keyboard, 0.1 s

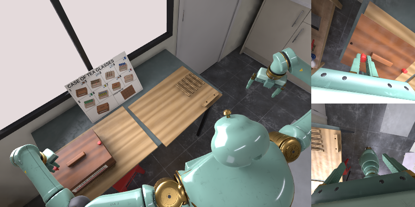R 482 749 519, -1 100 1, 89 1 -46, 110. L -523 868 186, 0 100 0, 57 0 82, 17. Base. Camera 1066, -4 85 52, 100 5 0

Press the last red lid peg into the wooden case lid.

L> x17 B -4 12 0.0
